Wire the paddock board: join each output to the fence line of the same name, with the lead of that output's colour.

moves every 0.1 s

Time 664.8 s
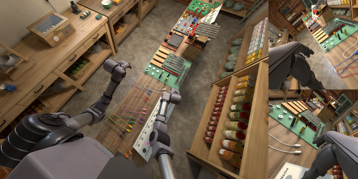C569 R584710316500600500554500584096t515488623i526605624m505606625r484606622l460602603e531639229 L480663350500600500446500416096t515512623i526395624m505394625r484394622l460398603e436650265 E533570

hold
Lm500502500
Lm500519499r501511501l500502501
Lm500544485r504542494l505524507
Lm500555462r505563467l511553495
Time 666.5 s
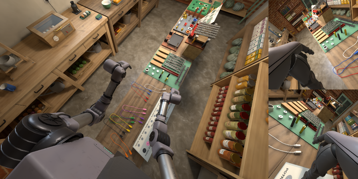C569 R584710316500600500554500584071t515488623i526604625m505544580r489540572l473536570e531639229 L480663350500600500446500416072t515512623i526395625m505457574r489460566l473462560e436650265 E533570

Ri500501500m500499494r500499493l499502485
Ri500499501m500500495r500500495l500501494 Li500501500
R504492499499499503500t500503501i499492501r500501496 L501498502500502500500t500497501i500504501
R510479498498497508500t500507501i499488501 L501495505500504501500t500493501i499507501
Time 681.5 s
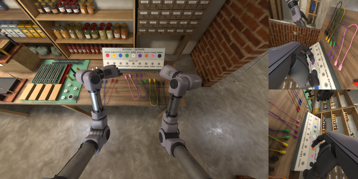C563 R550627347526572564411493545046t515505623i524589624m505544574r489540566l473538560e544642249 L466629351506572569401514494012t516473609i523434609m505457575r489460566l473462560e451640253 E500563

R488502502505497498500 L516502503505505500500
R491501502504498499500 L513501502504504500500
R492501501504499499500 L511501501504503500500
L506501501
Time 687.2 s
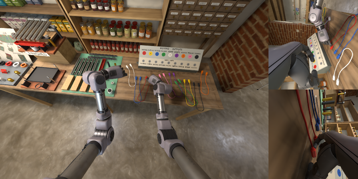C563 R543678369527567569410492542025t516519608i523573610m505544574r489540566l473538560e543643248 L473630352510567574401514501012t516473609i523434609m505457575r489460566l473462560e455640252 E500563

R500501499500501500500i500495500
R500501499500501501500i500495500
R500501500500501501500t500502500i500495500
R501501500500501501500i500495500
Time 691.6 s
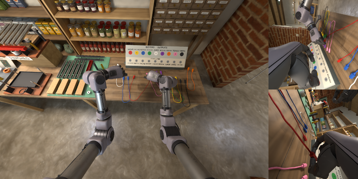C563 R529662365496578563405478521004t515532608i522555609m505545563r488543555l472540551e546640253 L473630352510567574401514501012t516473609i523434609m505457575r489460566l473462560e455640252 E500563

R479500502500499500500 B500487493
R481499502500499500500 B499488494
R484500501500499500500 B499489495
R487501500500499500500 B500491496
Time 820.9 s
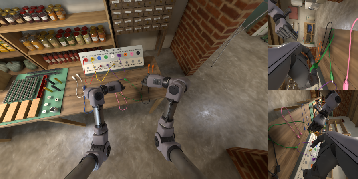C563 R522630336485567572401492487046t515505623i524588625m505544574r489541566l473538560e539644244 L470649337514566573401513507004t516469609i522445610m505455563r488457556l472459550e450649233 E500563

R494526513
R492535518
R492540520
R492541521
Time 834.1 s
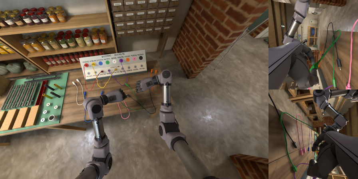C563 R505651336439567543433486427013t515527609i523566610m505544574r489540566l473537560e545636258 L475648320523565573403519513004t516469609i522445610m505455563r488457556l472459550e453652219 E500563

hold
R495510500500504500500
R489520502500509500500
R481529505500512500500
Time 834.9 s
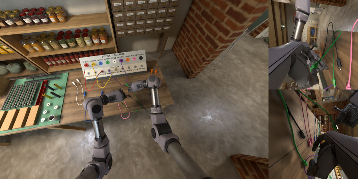C563 R490669346449567554420486442013t515527609i523566610m505544574r489540566l473537560e534636255 L475648320523565573403519513004t516469609i522445610m505455563r488457556l472459550e454652219 E500563

R473515528
R479515522
R487515514
R492515508
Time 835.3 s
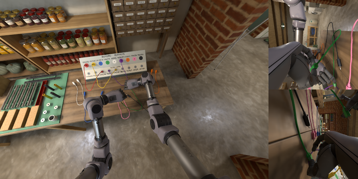C563 R482676354450567555419486442013t515527609i523566610m505544574r489540566l473537560e532626266 L475648320523564573403519513004t516469609i522445610m505455563r488457556l472459550e454652219 E500563

R495513505
R498508503
hold
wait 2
Rt500504500i500497500
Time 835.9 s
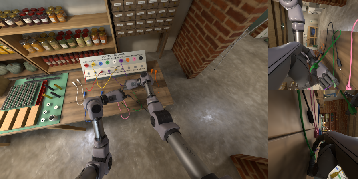C563 R481678355450567555419487443013t515527609i523566609m505544574r489540566l473537560e532622269 L475648320523565573403519513004t516469609i522445610m505455563r488457556l472459550e453652219 E500563

R500502500t500505500i499495500
hold
Ri500496501
Rt500502500i500496501
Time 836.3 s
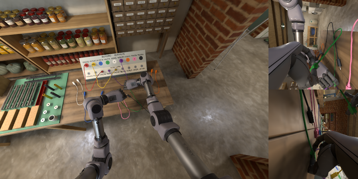C563 R480678355450567555419486443006t515532609i522561609m505544574r489540566l473537560e532622270 L475648320523565573403519513004t516469609i522445610m505455563r488457556l472459550e453652219 E500563

Ri500496501
Rt500498500i500499500
R502501499t501506496i499493496m500500498r500500498l500500498
R505494497t502514492i499487492m500500497r500500497l500500497
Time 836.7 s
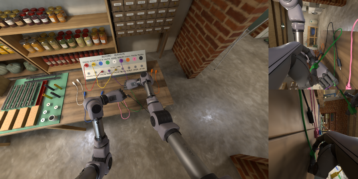C563 R481678355450567555419487443004t515533608i522558608m505544573r489540565l473537559e532622269 L475648320523565573403519513004t516469609i522445610m505455563r488457556l472459550e453652219 E500563

R509485492t503519489i499483489m500500497r500500497
R515480485t503514493i499489494m500500497r500500497l500500497
R521480478t504516493i499488494m500500497r500500497
R526481473498501501500t505517492i499486492m500500497r500500497l500500498
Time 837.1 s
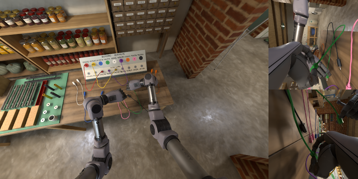C563 R488670348450567555419487443001t514535607i522558608m505544569r489540561l473537555e532632260 L475648320523565573403519513004t516469609i522445610m505455563r488457556l472459550e453652219 E500563

R528480473495503501500t505518491i499484490m500500497r500500497l500500498
R521478481491507502500i499483489m500500497r500501497l500501498
R511477491487510503500t505519490i498482489m500500497l500501498
R503478499485511503500m500500497r500501498l500501498 L498497503496498499500
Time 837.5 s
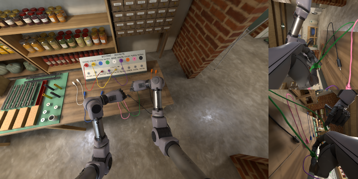C563 R496661341454574550414476456001t513535608i522557609m505544565r488541558l473538553e535639251 L475648320523565572403520513004t516469609i522445610m505455563r488457556l472459550e453652219 E500563

R500479503485511503500 L496493505492496497500
R498480505485511504500t506515492i499486491m500501498r500501498l500501498 L495490508489495495500
R497480505485512504500t505510495i499490494m500501498 L494489509487494494500
R497480505485512503500t505508496i499491495r500501499l500501499 L493489509485494493500
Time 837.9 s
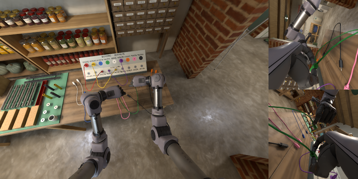C563 R495653342458581540409464478002t514535608i522557609m505545563r488542556l472539551e534638253 L473645323523575562404528501004t516469609i522445610m505455563r488457556l472459550e450652226 E500563

R497481505485511503500t504509496r500501499l500501499 L493488509485493493500
R497481505485511503500r500501500l500501500 L493487510484493493500
R498481506486512503500 L493487511484493493500
R498481505485512503500 L492487511484493493500
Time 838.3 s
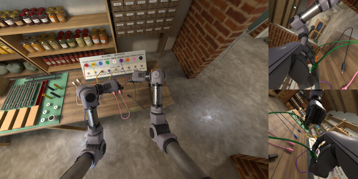C563 R494645344460587528409458502002t515534608i522557609m505545562r488543556l472540551e532635256 L470640327525586545408536483004t516469609i522445610m505455563r488457556l472459550e444649235 E500563

R498481505485511503500 L492488510484493493500
R498481505485511503500 L493488510485493493500
R498481505486512503500 L493488510485493493500
R498481505486512503500 L492488510484492493500
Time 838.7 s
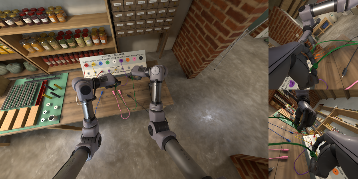C563 R493636345460590516414457527002t515534608i522557609m505545562r488543556l472540551e530632259 L467635330530591527415539465004t516469609i522445610m505455563r488457556l472459550e437645244 E500563

R498482505485511502500 L492488510484492493500
R498481506485511503500 L493488511484493493500
R498482506486511503500 L492489511485493493500
R499485504488510502500 L493491509487494494500
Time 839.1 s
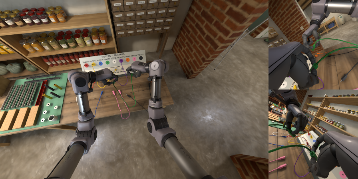C563 R492629347457590503422462550002t515534608i522557609m505545562r488543556l472540551e528628263 L464630334538592509424537447004t516469609i522445610m505455563r488457556l472459550e431641252 E500563

R499488502490508502500 L494492507489495495500
R499491502492506502500 L496494505491496496500
R500493502494505501500 L497495504493497497500
R500496501496503500500 L498497502
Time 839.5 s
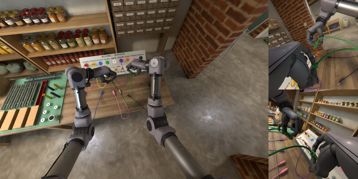C563 R492625348455589497428466560002t515534608i522557609m505545562r488543556l472540551e527626265 L462627336542591500428533439004t516469609i522445610m505455563r488457556l472459550e428637256 E500563

hold
R500500500
hold
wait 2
B501501501
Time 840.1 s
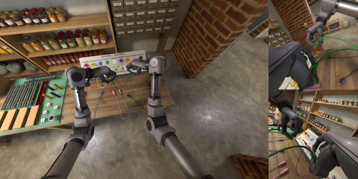C563 R492625348456590496428467561002t515534608i522557609m505545562r488543556l472540551e527625265 L462627336542591500428533439004t516469609i522445610m505455563r488457556l472459550e427637256 E500563

B507505506
B519512517
B532521528
L496497504500500500500 B541528536
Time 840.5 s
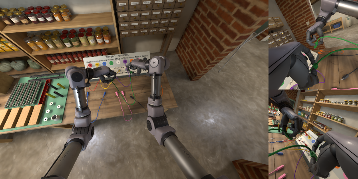C563 R492625348456590496428467561002t515534608i522557609m505545562r488543556l472540551e527625265 L462627336543590500428533439004t516469609i522445610m505455563r488457556l472459550e427637257 E500563

L497498503 B545532540
B545531540
B539527534
B528520525
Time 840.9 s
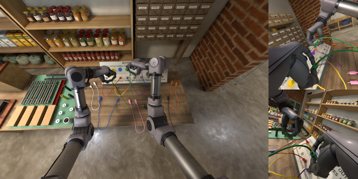C563 R492625348456590496428467561002t515534608i522557609m505545562r488543556l472540551e527625265 L462627336543590500428534439004t516469609i522445610m505455563r488457556l472459550e427637256 E500563

B515511514
hold
hold
hold
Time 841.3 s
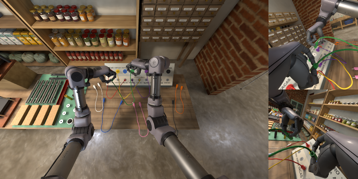C563 R492625348456590496428467561002t515534608i522557609m505545562r488543556l472540551e527625265 L462627336543590499428533439004t516469609i522445610m505455563r488457556l472459550e427637256 E500563

hold
hold
hold
hold
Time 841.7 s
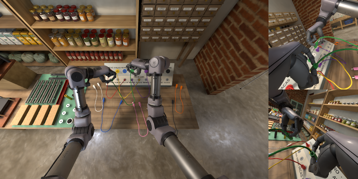C563 R492625348456590496428467561002t515534608i522557609m505545562r488543556l472540551e527625265 L462627336543590499428533439004t516469609i522445610m505455563r488457556l472459550e427637256 E500563

hold
hold
hold
hold
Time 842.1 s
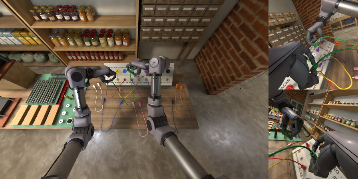C563 R492625348456590496428467561002t515534608i522557609m505545562r488543556l472540551e527625265 L462627336543590499428533439004t516469609i522445610m505455563r488457556l472459550e427637256 E500563

hold
hold
hold
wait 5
B502500501
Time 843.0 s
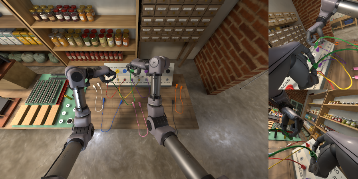C563 R492625348456590496428467561002t515534608i522557609m505545562r488543556l472540551e527625265 L462627336543590499428533439004t516469609i522445610m505455563r488457556l472459550e427637256 E500563

B503500502
hold
hold
hold
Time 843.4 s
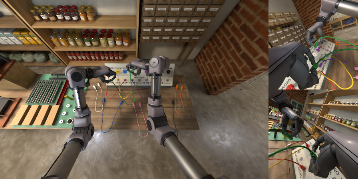C563 R492625348456590496428467561002t515534608i522557609m505545562r488543556l472540551e527625265 L462627336543590499428533439004t516469609i522445610m505455563r488457556l472459550e427637256 E500563

hold
Rt504509496
hold
hold
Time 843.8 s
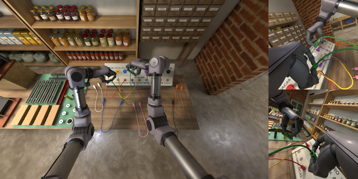C563 R492625348456590496428467561002t516534608i522557609m505545562r488543556l472540551e527625265 L462627336543590499428533439004t516469609i522445610m505455563r488457556l472459550e427637256 E500563

hold
R501508507 L501511509502501499500
R501518515 L502522519504502499500
R502526521499501500500 L503529524504502499500t502489495i499510494
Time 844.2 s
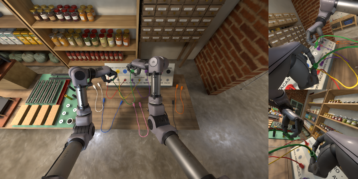C563 R492630352456590496428467561003t516534608i522557609m505545562r488543556l472540551e529625266 L463633341544590502428536441004t516469609i522445610m505455563r488457556l472459550e428637257 E500563

R502530524499502501500t502512495i499489494 L502531526t502487494i499511493
R502528523t503514493i499488492 L501532524502500500500t503485492i499513491
R501521519t503516492i499486491 L501529519t503483491i499515490
R500517515t504518491i499484490 L502528512t504481490i499516489
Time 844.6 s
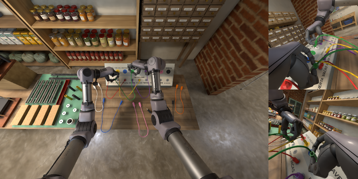C563 R493641361455589495429467562002t515534608i522557609m505545562r488543556l472540551e533621271 L463647350544590503427538443004t516469609i522445609m505455563r488457556l472459550e431635260 E500563

R500514512t505520489i499483488 L502524506t503478488i498520486
R500508507i499482487 L502521501
Rt505520489 L502518499
Rt504516492i499485491 L501512499t503481491i499516489
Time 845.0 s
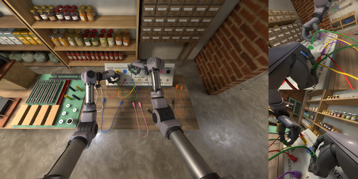C563 R493643364455589496429467562002t515534609i522557609m505545562r488543556l472540551e534619273 L464655351544590503427538442004t514469609i522446610m505455563r488457556l472459550e433636259 E500563

Rt503511495i499490494r500501499l500501499 Lt503486494i499512493m500500499r500500499
Rt503509496i499491495 Lt503488495i499511494
R500500500
Rr500499501l500499501
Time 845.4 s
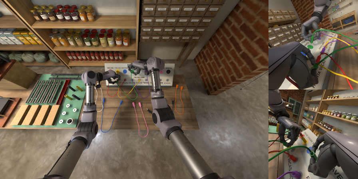C563 R493644364455589496429467562002t516534609i522557609m505545562r488544555l472541550e534619273 L464655351544590504427538442004t514469609i521446610m505455562r488457555l472459550e433636259 E500563

hold
hold
R500502503501499501500 L501503502498498502500
R499505506502498502500 L502505504496496503500
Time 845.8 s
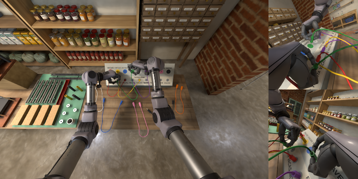C563 R493644364454589496429466561002t516534609i522557609m505545562r488543556l472540551e535619273 L464656351542591503428535440004t514469609i521446610m505455562r488457555l472459550e434636259 E500563

R500505507 L503505505497497502500
R500505506 L501505505t503486494i499512493m500500501r500500501
R500505504 L499505504t503484492i499514491l500501501
R500503503 L499504504t504482491i499516489
